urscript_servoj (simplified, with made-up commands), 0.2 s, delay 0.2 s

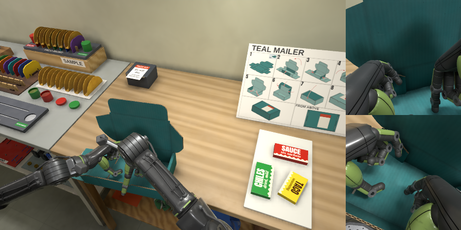R joints 51 19 -59 102 48 -95 66, 427 -2 877, -40 17 -90, 91 8 -40, 69, tips 15 -13 123, 16 98 126, 6 44 74, -10 41 66, -22 39 59. L joints 18 36 -43 117 6 -43 76, 485 60 880, 31 -59 -74, -94 -10 -31, 39, tips 15 -9 116, 15 -82 117, 6 -44 75, -10 -40 66, -22 -40 59. Torso joints 424. Base. Camera 96 -328 1580, 65 31 -69, 36 -93 -7
right: servoj([0.8896, 0.3340, -1.0219, 1.7871, 0.8321, -1.6614, 1.1479])
right: rq_move(73)
right: set_thumb([0.015, -0.013, 0.123])
right: set_index([0.016, 0.098, 0.126])
right: set_middle([0.006, 0.044, 0.074])
right: set_ring([-0.010, 0.041, 0.066])
right: set_little([-0.022, 0.039, 0.059])
left: servoj([0.3146, 0.6256, -0.7509, 2.0471, 0.1056, -0.7583, 1.3286])
left: rq_move(152)
left: set_thumb([0.015, -0.009, 0.116])
left: set_index([0.015, -0.082, 0.117])
left: set_middle([0.006, -0.044, 0.075])
left: set_ring([-0.010, -0.040, 0.066])
left: set_little([-0.022, -0.040, 0.059])
set_torso([0.424])
set_base([0.000, 0.000, 0.0000])

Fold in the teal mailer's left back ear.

right: servoj([0.8769, 0.3262, -1.0266, 1.7518, 0.8663, -1.6653, 1.1311])
right: rq_move(81)
right: set_thumb([0.015, -0.012, 0.123])
right: set_index([0.018, 0.092, 0.127])
right: set_ring([-0.010, 0.041, 0.065])
right: set_little([-0.021, 0.040, 0.059])
left: servoj([0.3189, 0.6147, -0.7532, 2.0298, 0.0886, -0.7459, 1.3204])
left: rq_move(148)
left: set_thumb([0.014, -0.009, 0.116])
left: set_index([0.016, -0.085, 0.117])
left: set_ring([-0.010, -0.040, 0.067])
left: set_little([-0.021, -0.040, 0.059])
set_base([0.000, 0.000, -0.0001])
